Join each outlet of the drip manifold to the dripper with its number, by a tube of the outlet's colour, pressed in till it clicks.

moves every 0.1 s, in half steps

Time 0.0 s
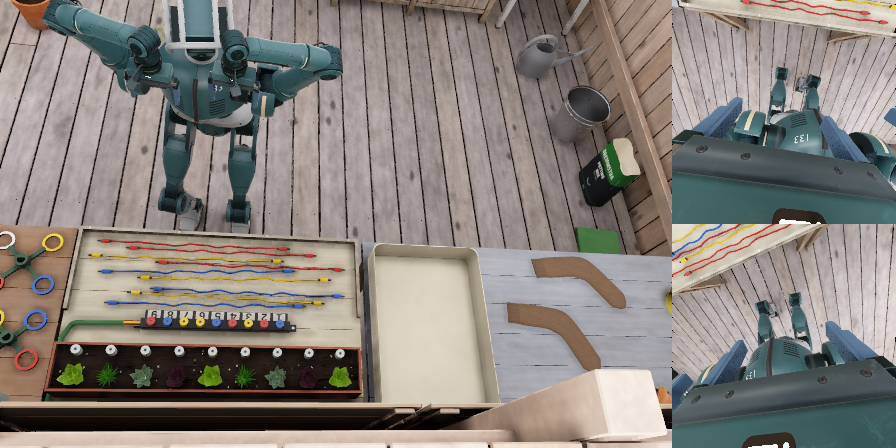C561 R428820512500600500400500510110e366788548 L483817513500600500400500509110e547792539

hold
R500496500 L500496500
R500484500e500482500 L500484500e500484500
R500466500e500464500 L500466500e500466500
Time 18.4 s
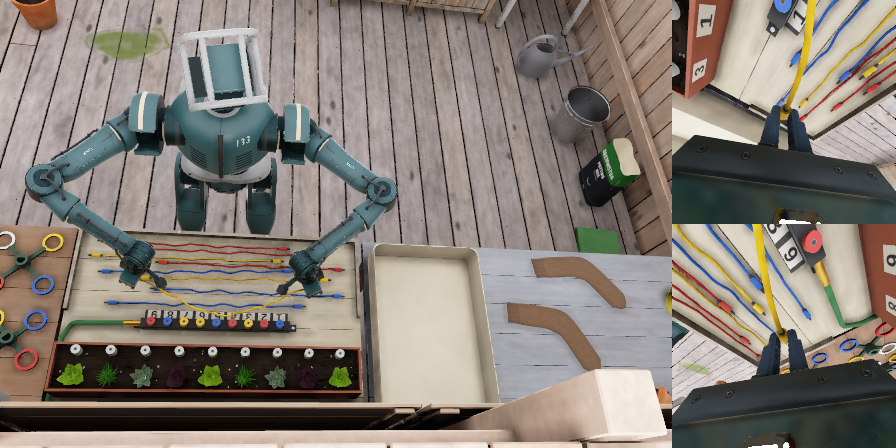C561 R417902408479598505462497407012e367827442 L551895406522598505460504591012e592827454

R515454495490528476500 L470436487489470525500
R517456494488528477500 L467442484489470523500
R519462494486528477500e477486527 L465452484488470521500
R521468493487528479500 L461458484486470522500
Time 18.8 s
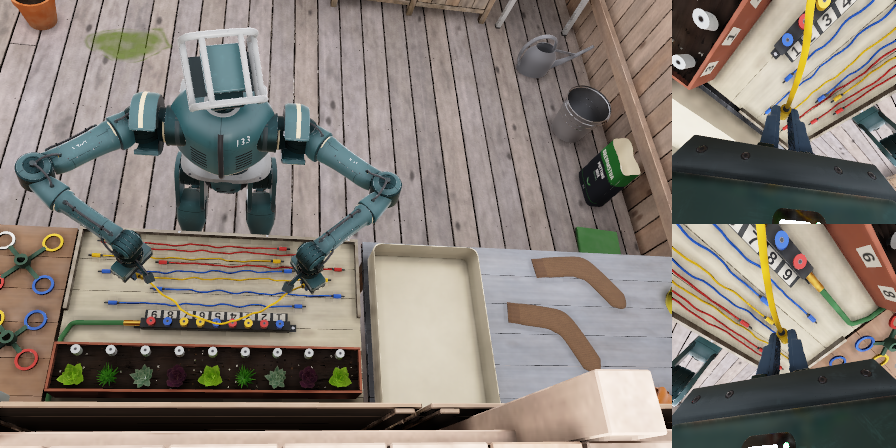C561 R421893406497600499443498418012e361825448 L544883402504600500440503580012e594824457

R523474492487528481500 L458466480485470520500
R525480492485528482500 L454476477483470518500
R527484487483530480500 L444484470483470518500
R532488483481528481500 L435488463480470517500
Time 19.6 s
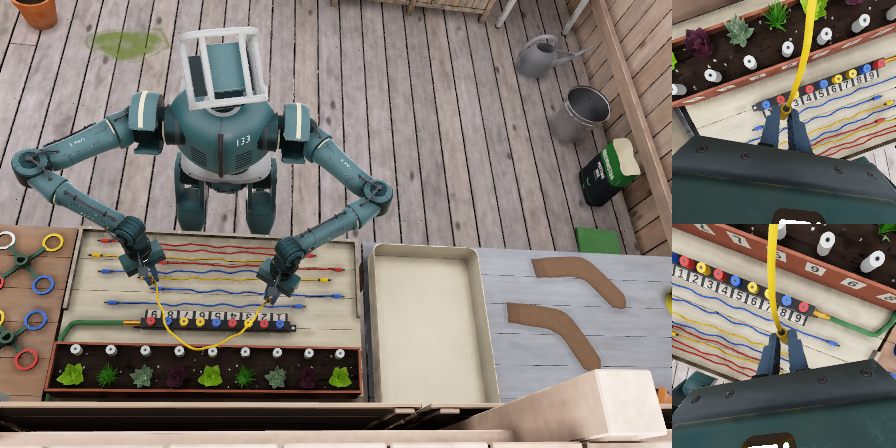C561 R435887399519594471417500444012e359826450 L516876385484594469413501550012e585823447

R549502463478506486500 L406502426479492513500
R549504463478504486500 L408504425479496511500
R549512463478504486500 L409510425477496512500
R547522463478504486500 L409516425475496513500e432522460
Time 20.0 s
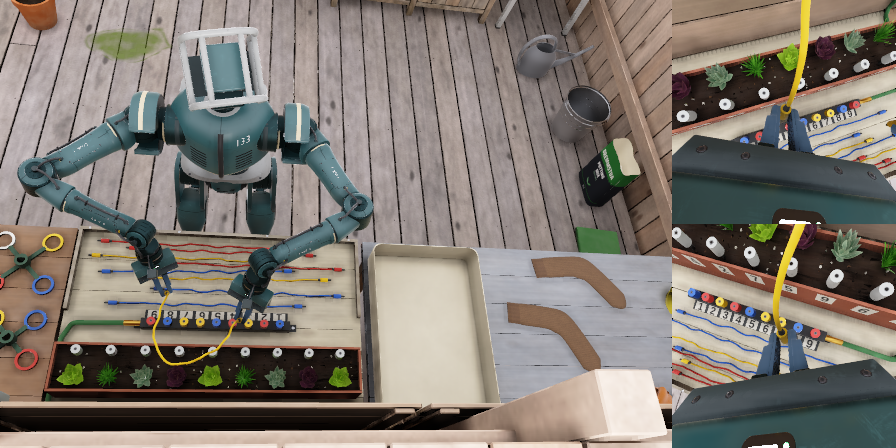C561 R446888391527586456415500448012e363829445 L497877369477586455411500545012e571826436

R544544466476504485500 L415532429473498513500e436528467
R539566470473502484500 L428546437471498514500
R525582481476500485500 L455556460475498513500
R512586492479500488500e506568506 L478558480478500510500
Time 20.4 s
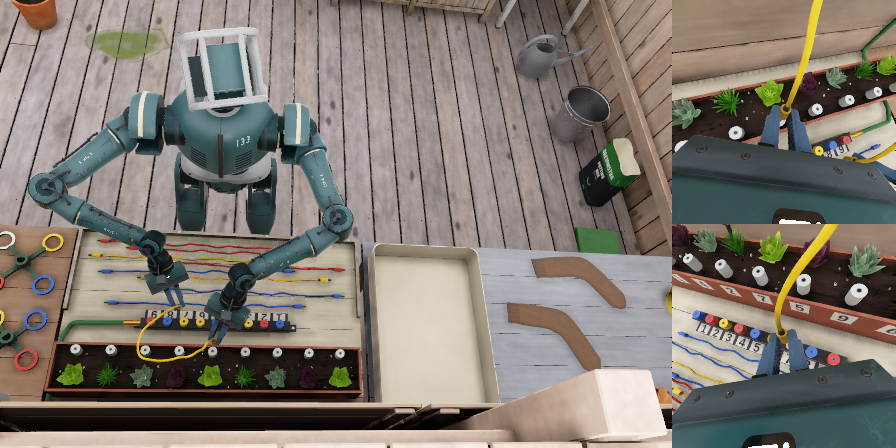C561 R454901385535574442414501449012e366841442 L482885357470574439410500544012e561834431

R502576499482500491500 L496552493482500508500
R500562500487500494500 L501542497487500506500
R498542501492500496500 L502530499492500503500
R500528500495500497500 L500520500494500502500
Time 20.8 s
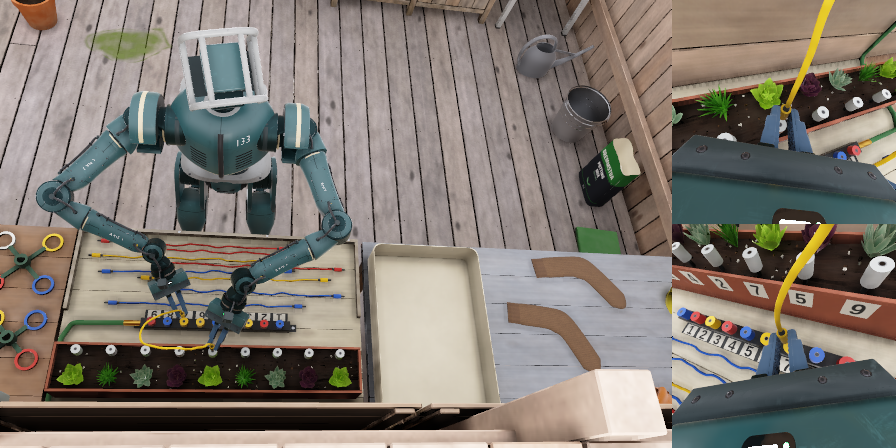C561 R454914385538566435414500449012e367852445 L481894356467566432410500544012e562842432

R500514500 L500510500
R500508500 L502504499498500501500
hold
hold
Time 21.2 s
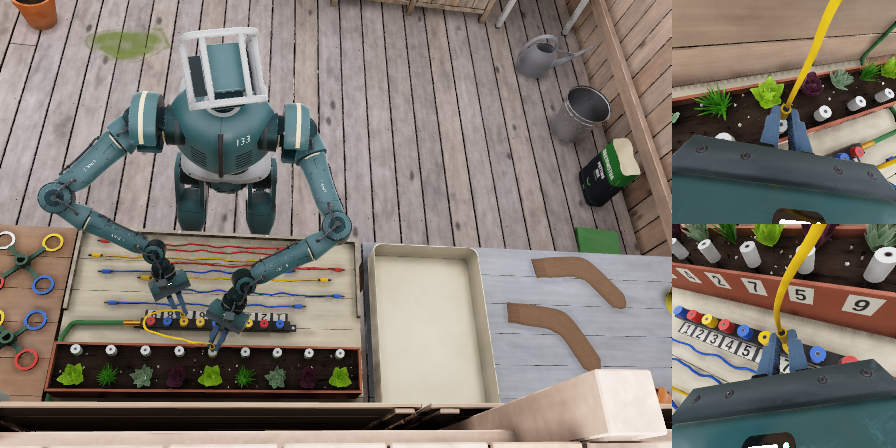C561 R454917385539565434414500449012e367854445 L481896356466564431410500544012e562844432

R500500500
hold
L500502500
hold
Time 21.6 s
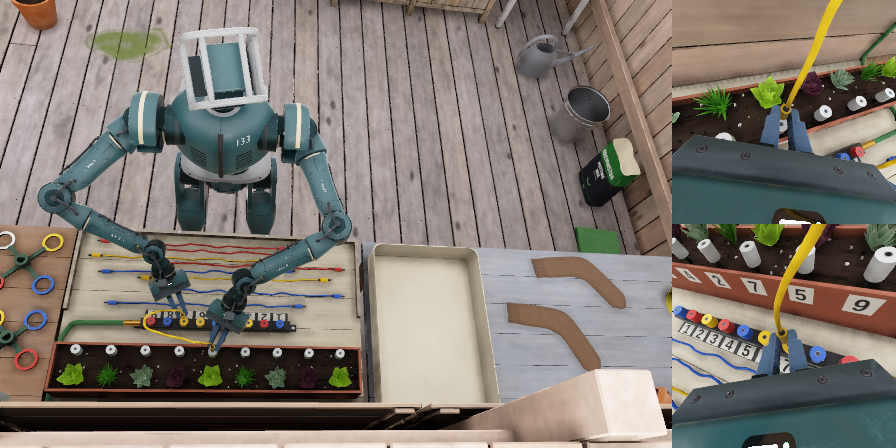C561 R454917385539565434414500449012e367854445 L481896356467564431410500544012e562844432

hold
hold
hold
hold
hold
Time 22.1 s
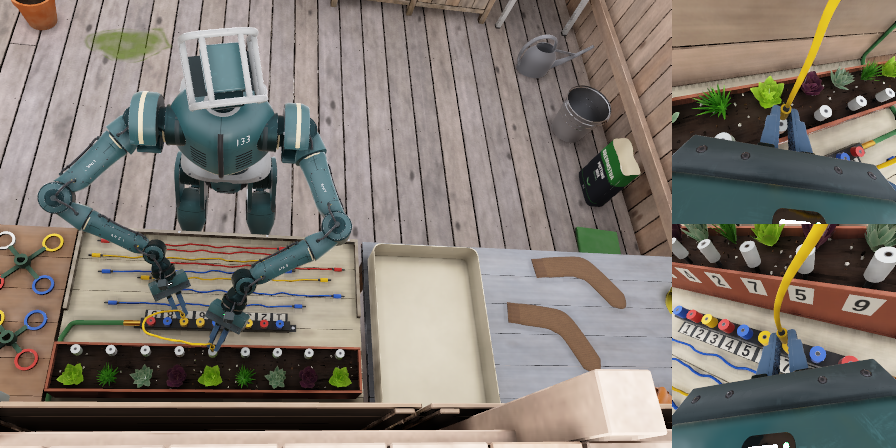C561 R454917385539565434414500449012e367854445 L481896356467564431410500544012e562844432

R499508498497500499500 L499508503496500501500
R499516498495500497500 L497516505494500502500
R499520498 L498518507494500502500
R499518498497500499500 L497516505496500501500
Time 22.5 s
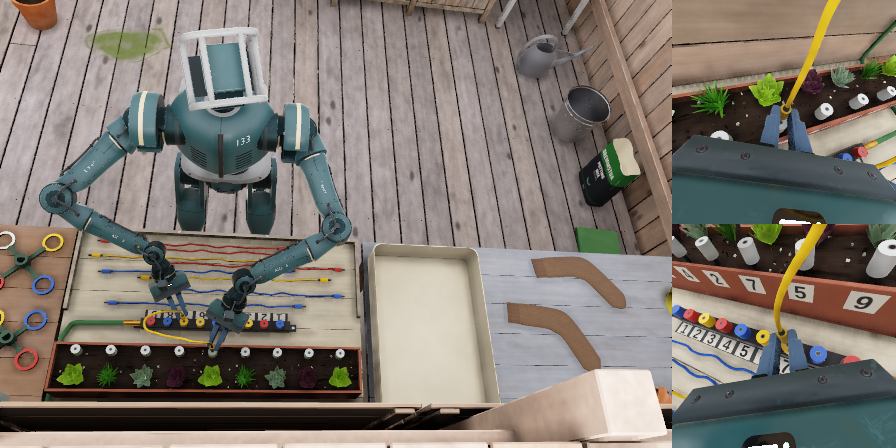C561 R454919385539563433414500449012e367857446 L481899357466562429410501544012e562847433

R499514498 L499514503
R500514500 L500514500
R500514500 L502514499
R500514500 L500514500
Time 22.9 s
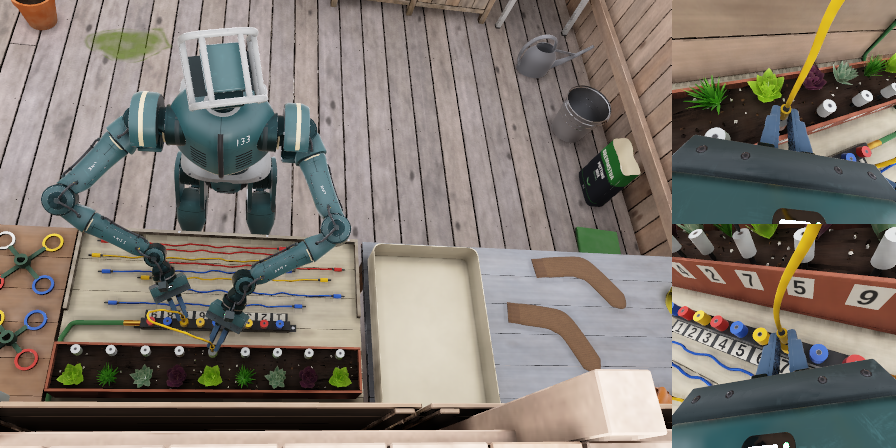C561 R454923384540562433414500449012e368859447 L481902357466561429410501544012e562850433

R500518500 L500518500
R500522500 L500522500
R500530500e508512499 L500530500e494512502
R500536500e508516499 L500536500e492514503
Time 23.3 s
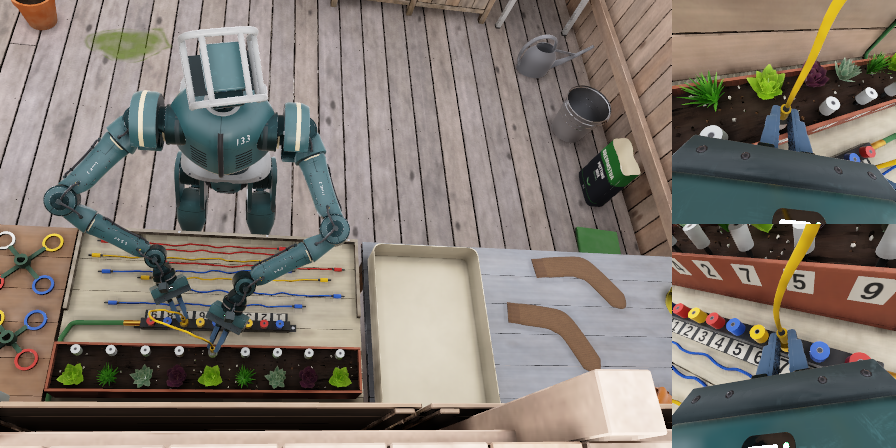C561 R454925384540562432414500449012e369861447 L481904357465560428410501544012e562852434

R500540500e509518501 L500542500e492516501
R498538501e508514499 L500538500e494514502
R498530501e505504496 L502530499e496504499
R499518503e504494492 L501518502e499496498
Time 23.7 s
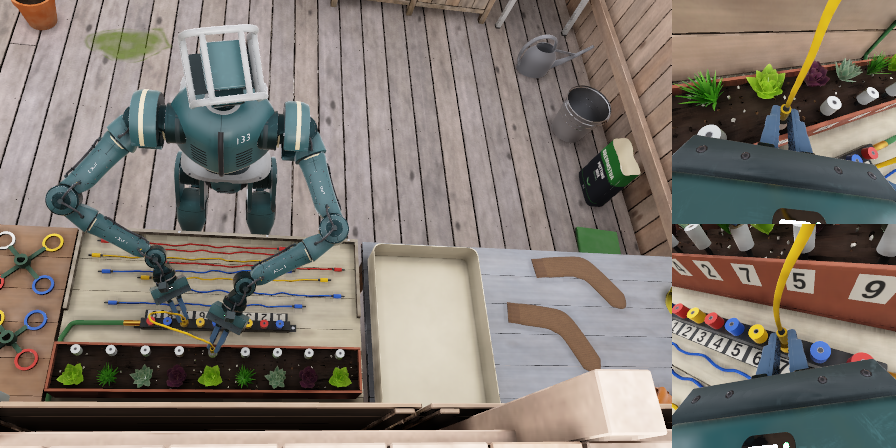C561 R454926384541559430414499449012e369863448 L480905357465558427410501544012e561853434

R499508503e501488491 L501508502e501490496
R499498503 L501498502e501490497
R498496501 L503496501e501490497
Le499492498
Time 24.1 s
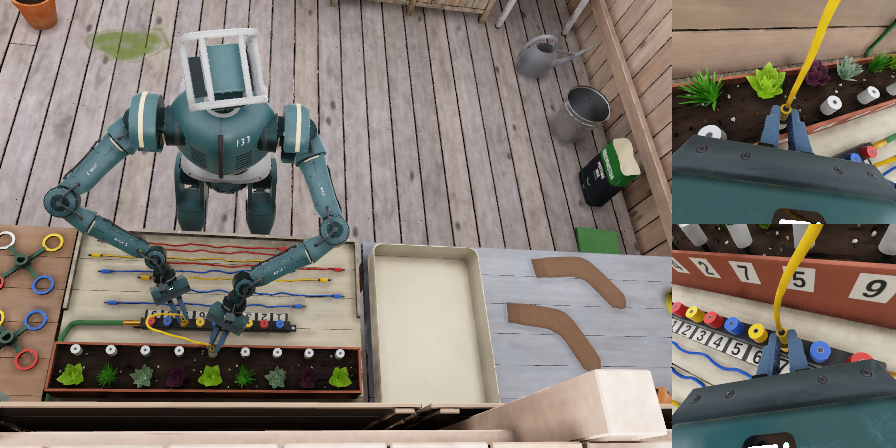C561 R454926384540562433414500449012e369861447 L480905357465561429410500544012e562851434

hold
hold
hold
hold
R499496503498502501515 L501496502500500500515
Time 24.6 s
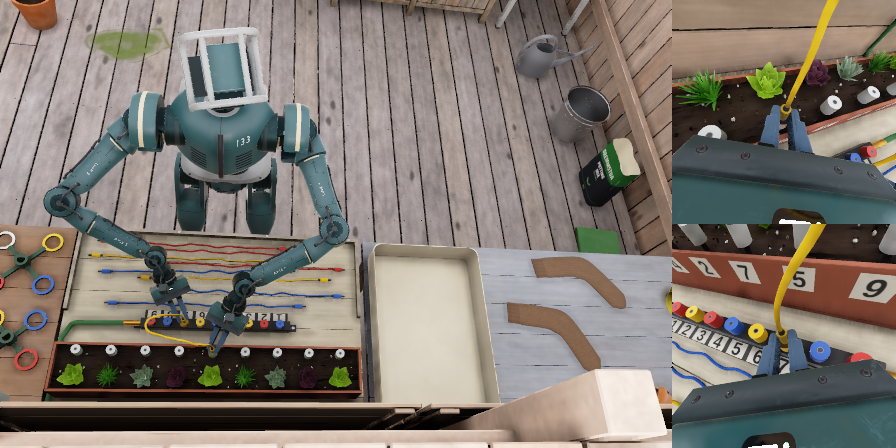C561 R454926384540563433414500449012e369861447 L480905357465561429410500544012e561851434

hold
R499496503500500500500
hold
R498500501 L503500501
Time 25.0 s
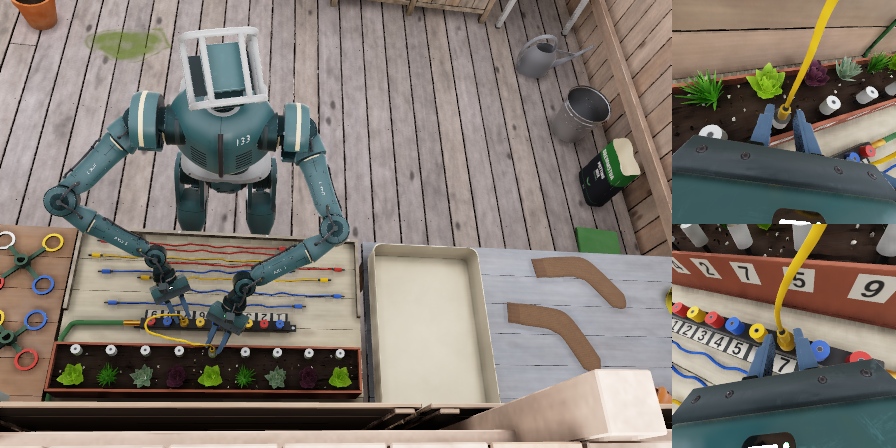C561 R454926384539562433414500450027e369860447 L481905357465561429410500544027e562851434

R493490511 L506488513
R487478523 L512472523
R479466537 L515448533
R475458544 L513426540
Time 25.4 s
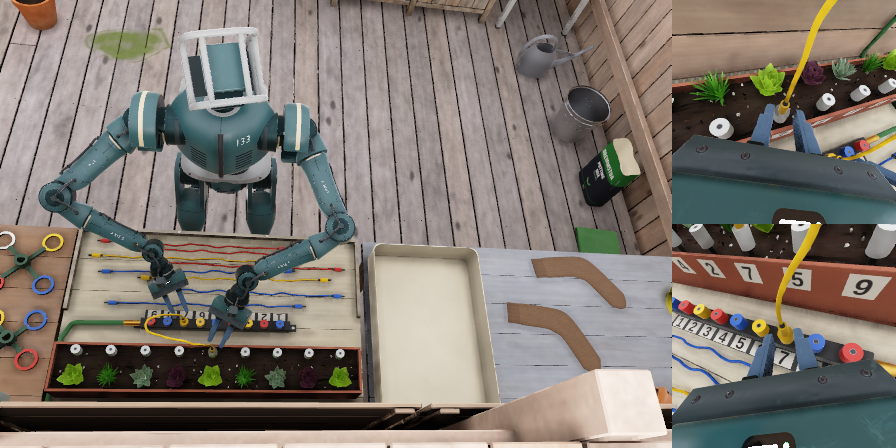C561 R452923388539563433414500450027e364858450 L482901360465561429410500544027e566848435

R472456547 L509406539e532444506
R472458547501498502500 L504404543501502497500e525438504
R467460547504496507500 L498424564506504492500e518444504
R463462542506492513500 L496454590508508487500e515456506
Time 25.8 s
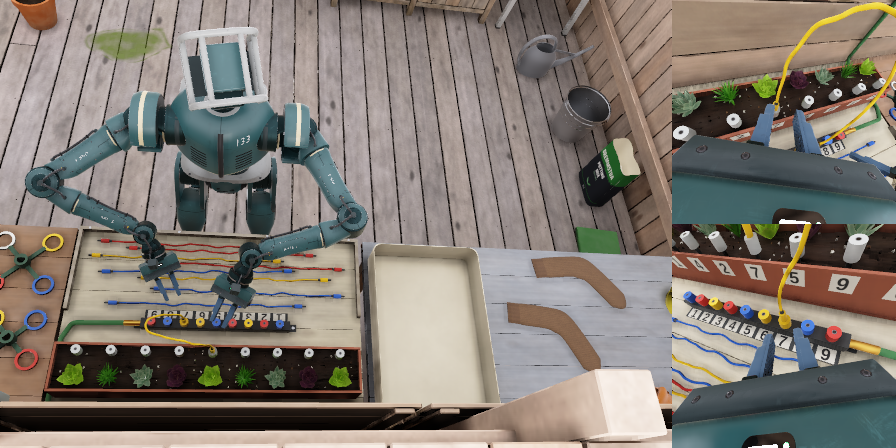C561 R445912399539564434414499448027e356851457 L484880372466563430411502545027e572837437

R461468534511490520500 L503484602513510481500e515466506
R461478528514488523500 L509508602516512478500
R464486518515484527500 L521524582516516473500
R465496510516482530500 L530534559520518470500
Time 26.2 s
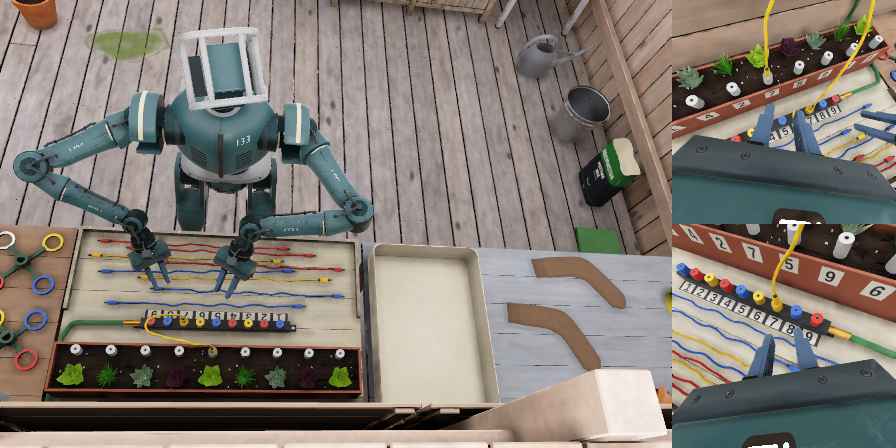C561 R437907405533575443420490440027e351842461 L485879392471574440416510554027e575831438

R469502502517482532500 L536536539521518470500
R470508499517482532500e511470477 L539536529521516470500e503478503
R470510499519482532500e515472474 L543536521520516470500e503480503
R470508498519482532500e518474471 L544536519520518470500
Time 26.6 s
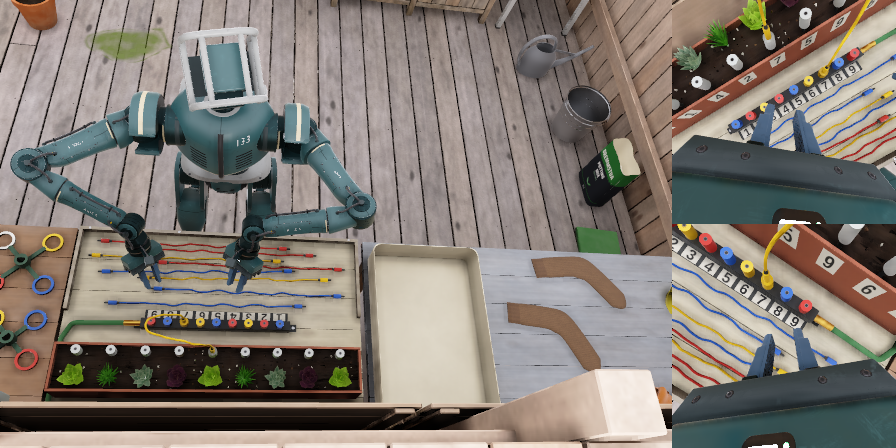C561 R431908405523587455431482430027e353835457 L492886399480586453426518564027e576827439

R473510496517482532500e519480468 L545536515520518470500
R473512494516482530500e523484467 L544536511520516470500
R473512494516484530500e525484466 L545536508519516468500e492494494
R473512494516484530500 L545536508519518468500
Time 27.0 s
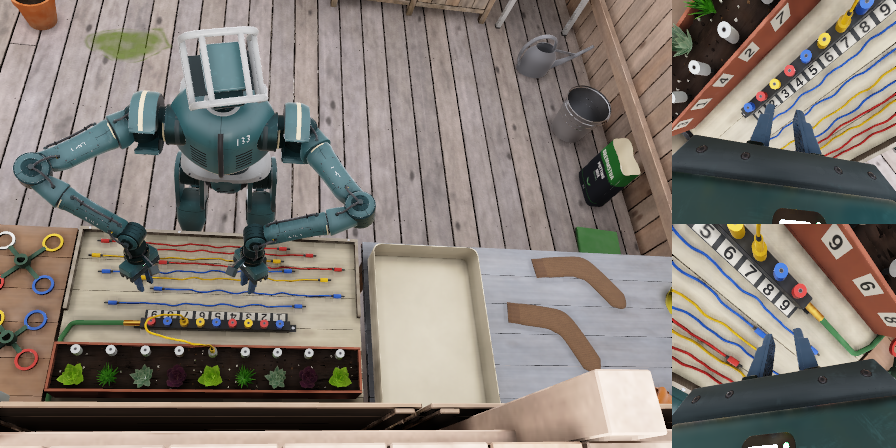C561 R425910404507595469446478419027e358831451 L502894402495595468439523576027e575825439

R473512494517482532500 L546536506520518470500
R473512494517482532500 L546536504520516470500
R475514494517482532500 L548538505520516470500
R475514494516482530500 L547538503520516470500
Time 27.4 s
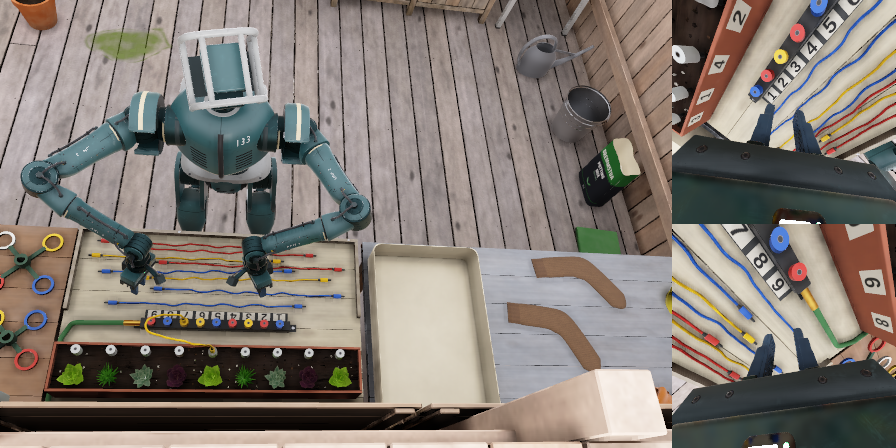C561 R418913403485597482464478409027e364829443 L513903403516597483457522587027e572826437

R475516494516482530500 L546538504520516470500
R472516492517482532500 L546540504520518470500
R473518494517484532500 L547540503520518470500
R473518494516484530500 L547540503519516468500e467510484
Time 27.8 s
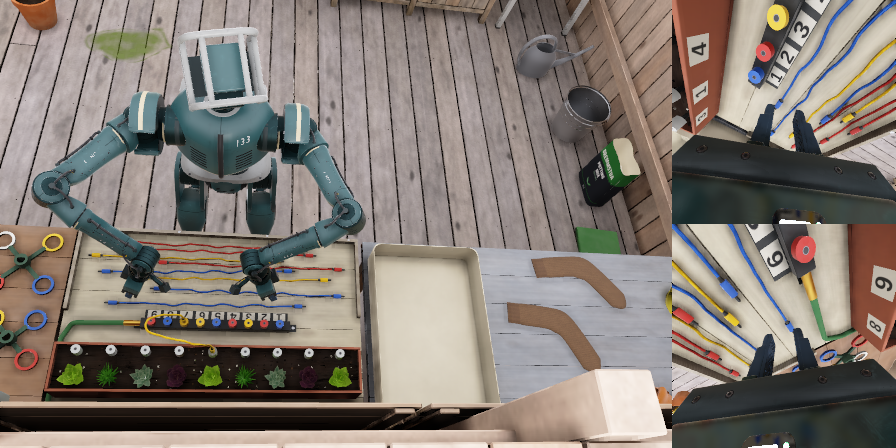C561 R413916402465593491481484403027e373830437 L523911404535594494473516595027e568829434

R473520494516482530500 L546542506519516468500
R472522492516482530500 L546544504518518471500
R473528494516484528500 L543546502516516473500
R475532496513486525500 L539546502515514476500
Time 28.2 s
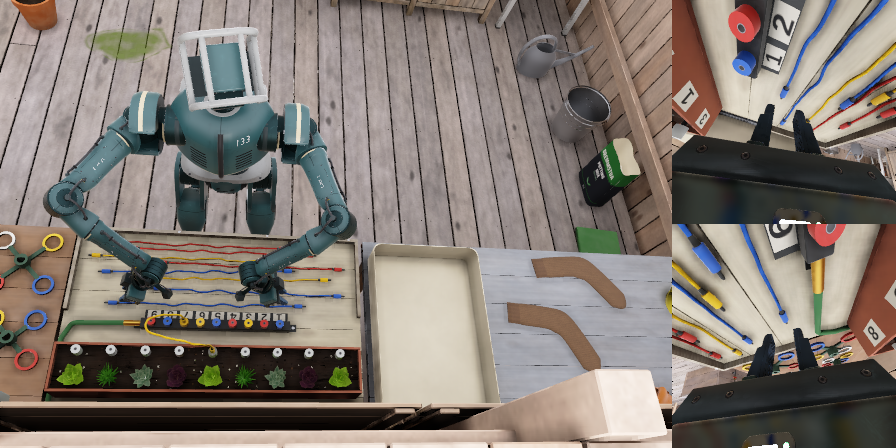C561 R408920400448585496495492400027e381832431 L532919405552585500486509599027e561834431

R478536497511488520500e527534487 L528544501513512481500
R483536499507492515500e520538491 L520540502510508486500
R487530500506494511500e513528496 L513530500505504490500
R494520500 L508520499503504495500
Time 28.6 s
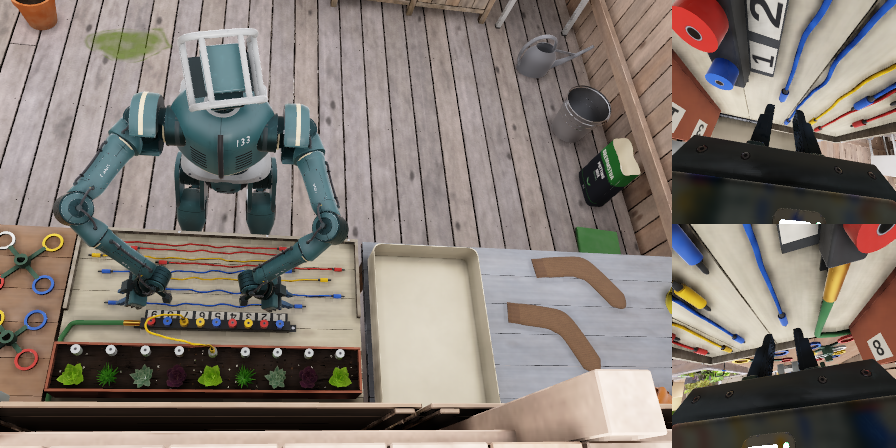C561 R403928400437578497503499400027e386839429 L538928405563578503494501600027e556840430

R497510499501498502500 L504510499501502497500
hold
L500500500
hold
L500500500
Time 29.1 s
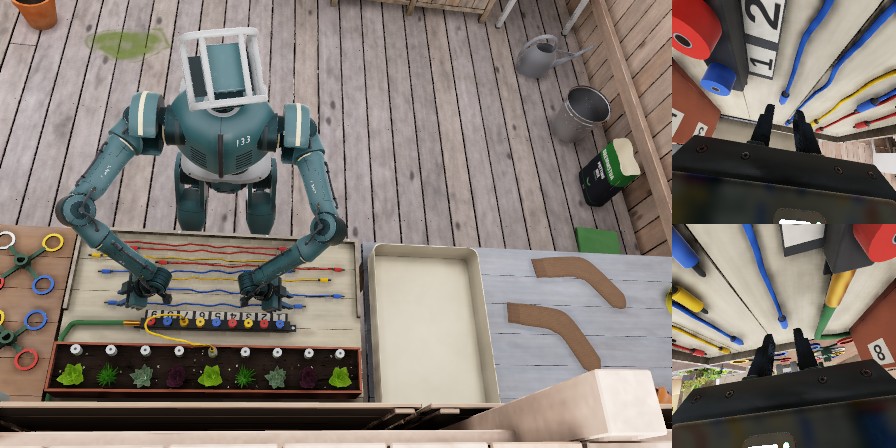C561 R403930400436577497504500400027e386840429 L538930405564577503495500600027e556841430

hold
R497502499 L500502500
R491512499e495516504 L506512500500502500500
R485524501e487530511 L515522499500504500500
R479530501e487530511 L521530499e518528511
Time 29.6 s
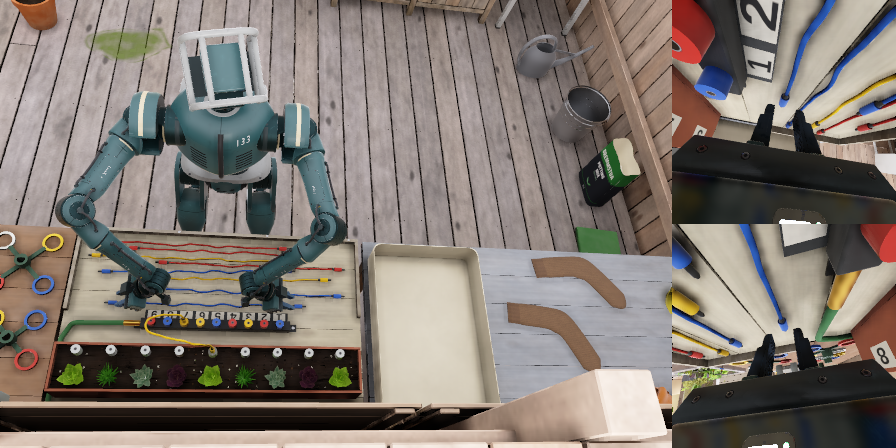C561 R401932400436577497504500400027e385843430 L540933405564577502497500600027e556842430

R477530499 L523530501e521530512
R478526499 L523528501
R483520499 L518520498
R487516500 L513516500
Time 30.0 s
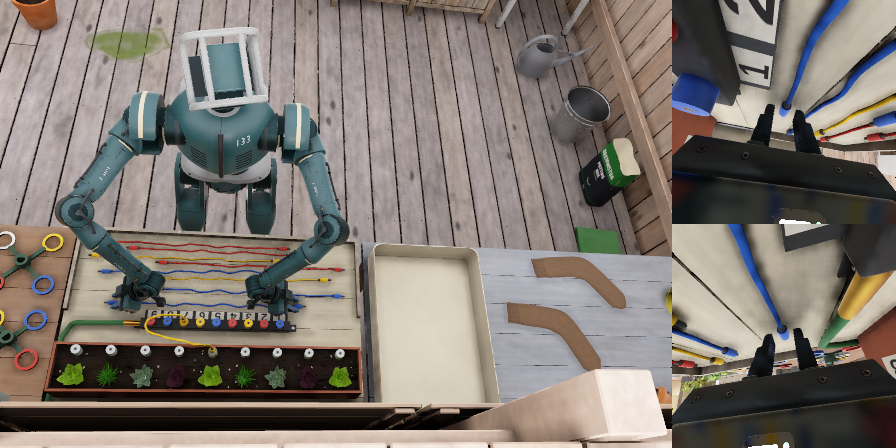C561 R397938400436577497504500400027e383846431 L544938405564576502497500600027e559847432

R491510499 L509510501
R496504499
hold
R500500500500500500473 L500500500500500500473
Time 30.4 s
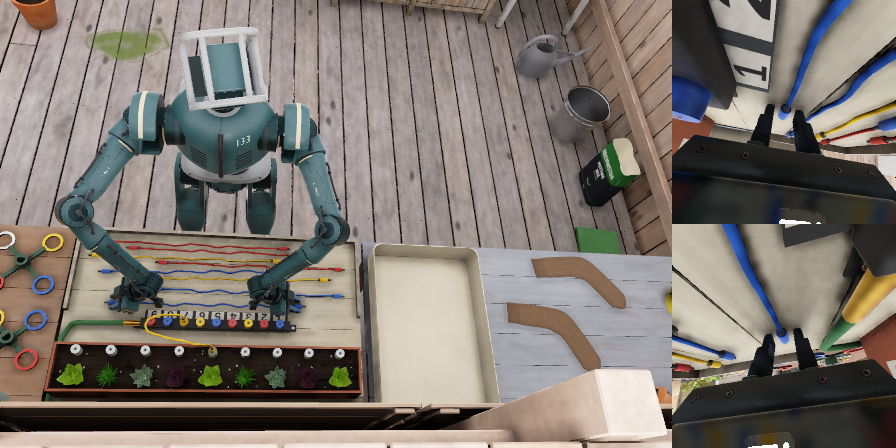C561 R396939400436577497504500400027e383847432 L545939406564577502497500600027e560847432

hold
hold
hold
hold
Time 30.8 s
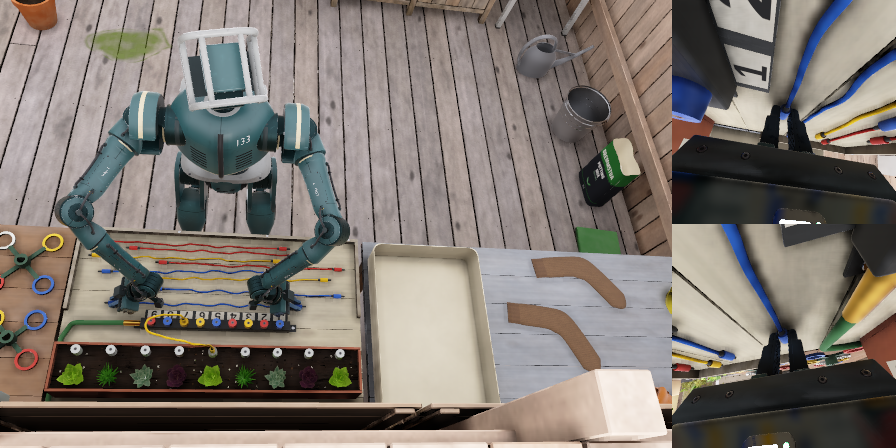C561 R396939400436577497504500400012e383847432 L545939405564577502497500600012e560847432

hold
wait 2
R503484501501502496500 L497484499499498504500
R504464501499504492500 L496462499499496509500
R506438500499508485500 L492438501499492515500
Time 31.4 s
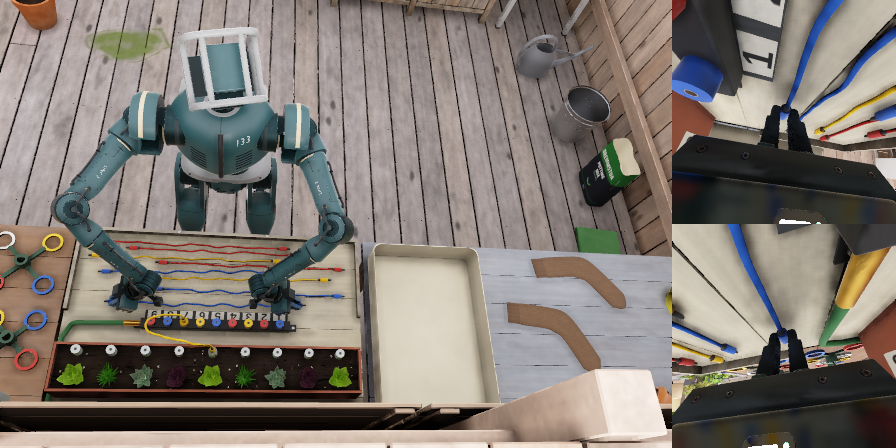C561 R396934400439579498502500400012e381845432 L545934405561579503495500600012e562845432

R508420499499514479500 L490424501497486522500
R510410499497520473500 L487418500496480525500
R514410497495522472500e455448530 L485420501494478527500e550450523
R515412495493524473500 L482426502492476528500
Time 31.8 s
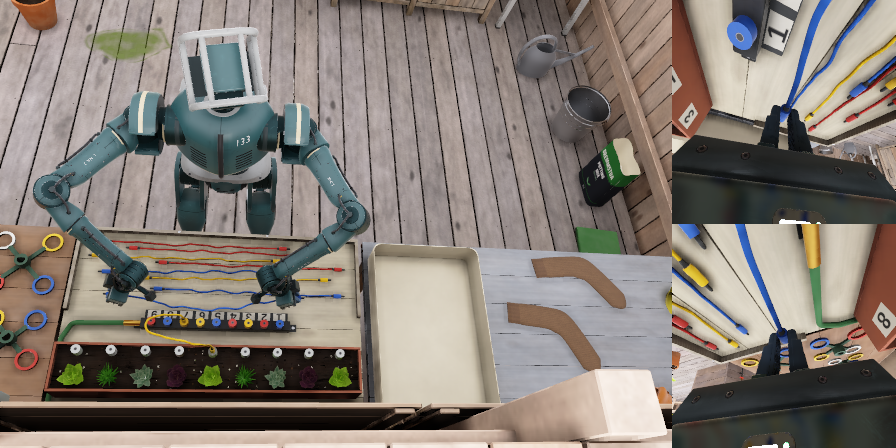C561 R399915399456590503488498401012e371834438 L542917405544589507481502598012e573834437

R517416494494526475500 L481434500492474526500
R517420494494528475500 L481440500492474526500
R517422494493528473500 L480444498490474527500
R517426494491526473500 L481448500489474525500
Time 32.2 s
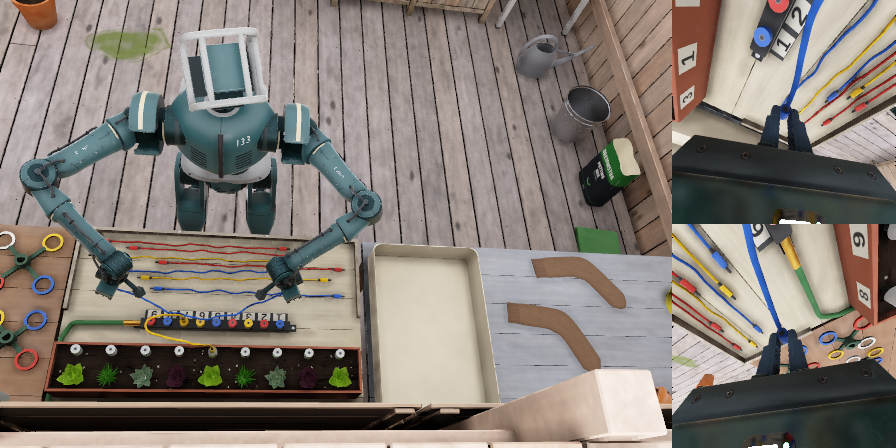C561 R402898398475597505468497405012e364828444 L538905405525597506461504592012e581829443

R519430494492526475500 L479448501491472524500
R521438493492528475500 L477452499491472524500
R522442490490528476500e485480520 L476458497489472523500
R524448490489528479500 L474462498486472522500
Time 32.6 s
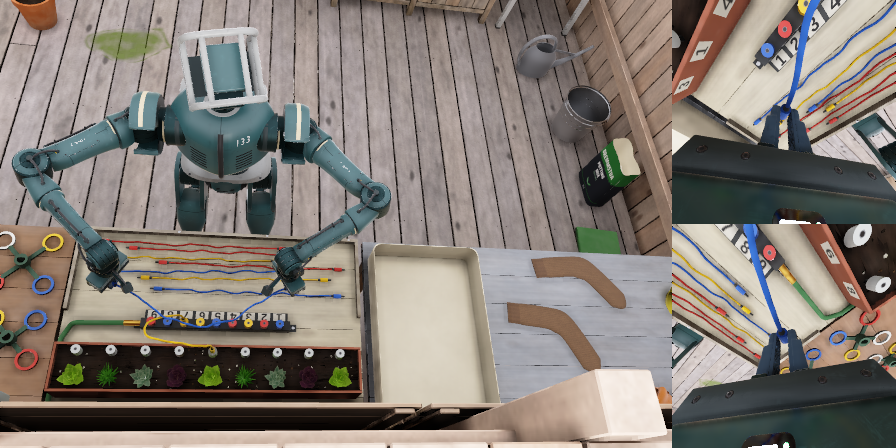C561 R407885396493600502449498414012e360824449 L533895405508600502443503582012e587826448

R526454489487528479500 L471464501486472522500
R528464489487528479500 L468472500485472520500e514490516
R532472487485530482500 L466478499485470518500
R536480482485530482500 L459482497485470518500
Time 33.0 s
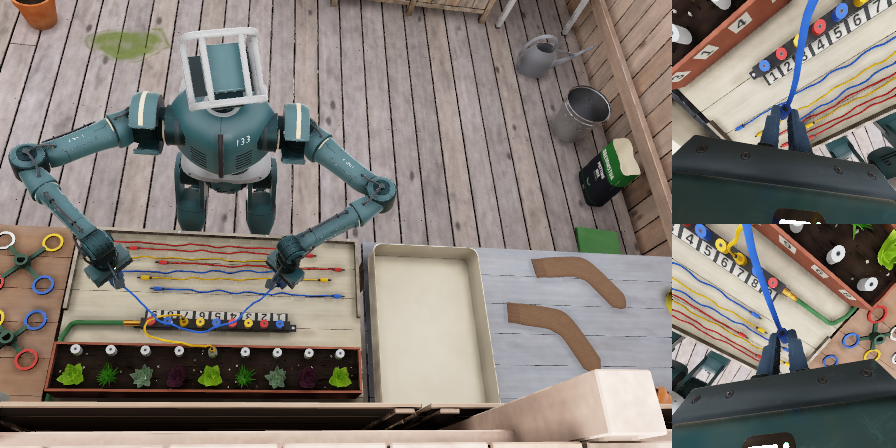C561 R413877394506599491431498427012e357823452 L526889405494599491426502567012e590825452

R542486475484528482500 L456488494482472516500
R552492466481526481500 L443492487480474517500
R563494454478524480500 L432494480479476518500
R575496439477520480500 L421498472477480518500
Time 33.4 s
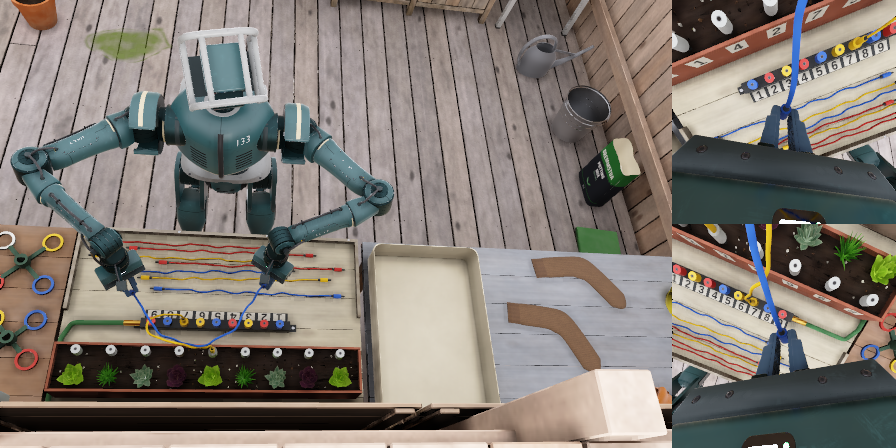C561 R425876385517595475419499442012e359824450 L513887401485595474415501552012e589826450

R583500428475514481500e539500458 L414500463474486517500
R586504423475510483500 L410504458473490515500
R583504420476506485500 L412506458475494515500e443510456
R581512420474504485500 L414516457475496515500
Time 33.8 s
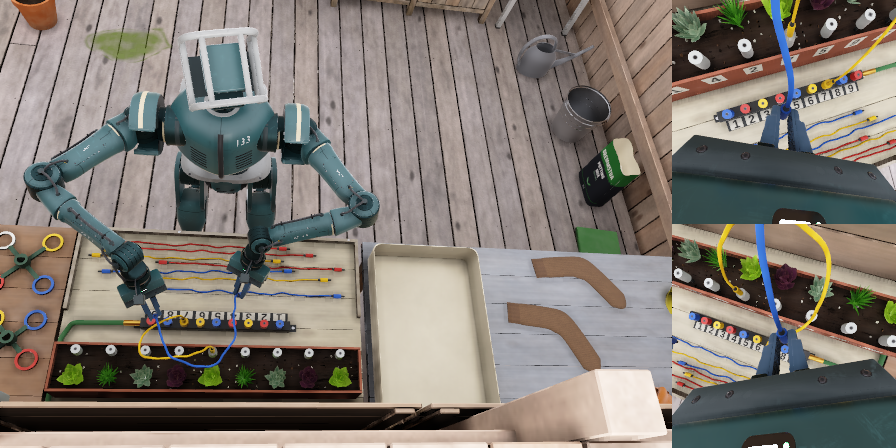C561 R443877369526587458415500448012e369825440 L494888393477587456411500546012e579828441

R578520423473504484500 L418528458473496513500
R566536434472502484500 L431554464471496514500
R550548447472502484500 L446574472471498514500
R530558469477500487500 L469588483477500512500
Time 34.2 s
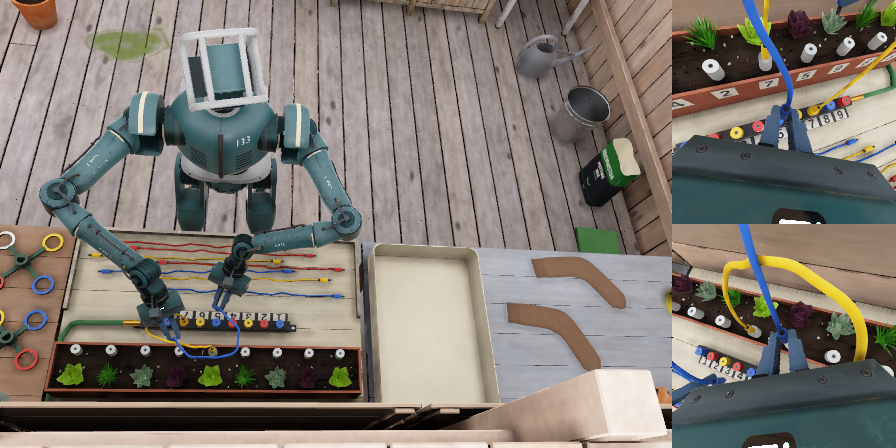C561 R456885356534574442414500450012e377832433 L480900386470574439410500544012e568839435

R513558487482500489500e499542503 L489588491480500509500
R501550497485500492500e494534506 L499578498485500507500
R500538500487500494500 L503560501489500506500
R498526501492500496500 L502542499492500503500
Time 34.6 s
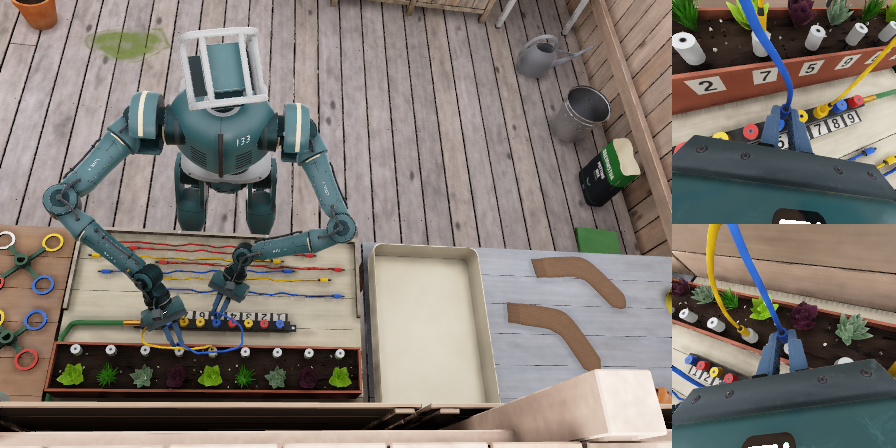C561 R457894356538566435414500449012e377840434 L479915385467566433410500544012e567853437

R500518500495500497500 L502528499494500502500
R500508500 L502514499
R500506500 L502508499
hold
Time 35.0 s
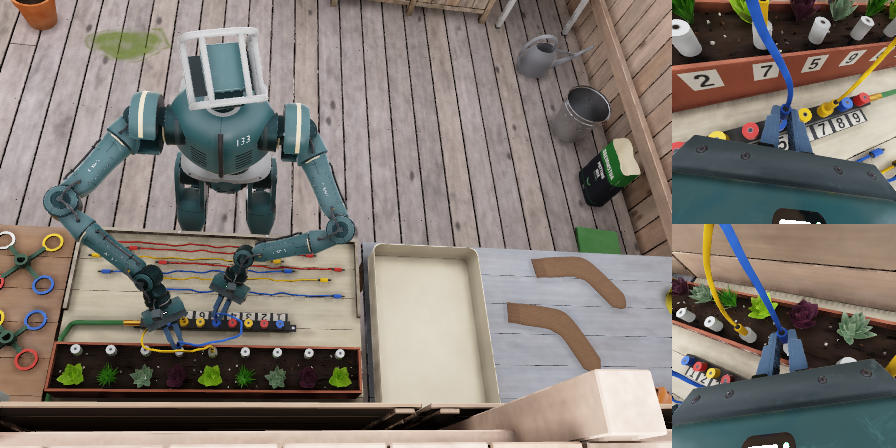C561 R457896356539565434414500450012e376843435 L480918385466564431410500544012e567857438

hold
L500500500
hold
hold
R498508501497500499500 L501506502496498501500e498504501
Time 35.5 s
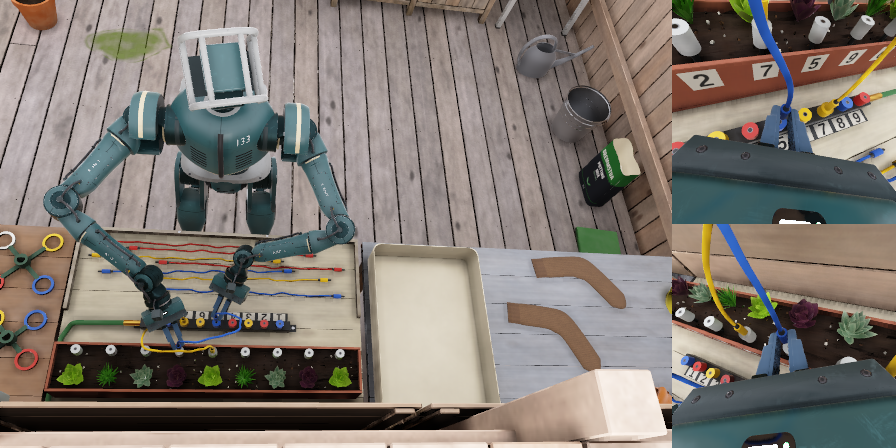C561 R457896356538565434414500450012e377843435 L480918385466565432410500544012e567857438

R496514501495500497500 L501512502492500503500
R494516502496500495500 L501516502492500503500
R494514502497500497500 L503514501494500502500
R496514501 L503512501496500501500
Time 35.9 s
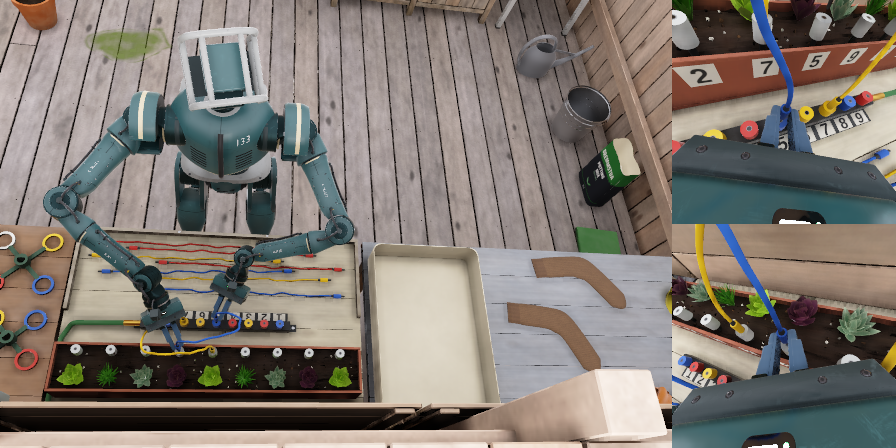C561 R456899356540562432414501450012e375846436 L480921386465561428410500544012e567861440

R500512500 L502510499
R502514499 L500512500
R500514500 L498514501
R500516500 L500518500
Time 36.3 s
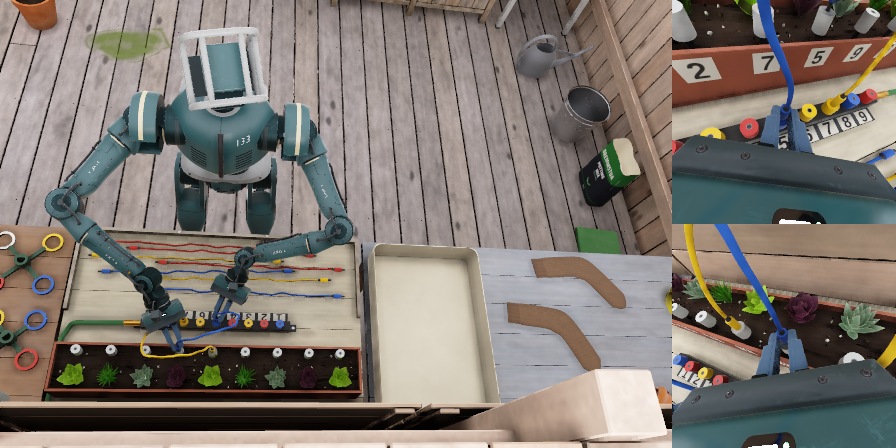C561 R456902356540562432414500449012e376848436 L480923386465560428410501544012e567863441

R500522500 L502522499
R500532500 L502532499
R500540500 L502540499
R500544500 L502544499
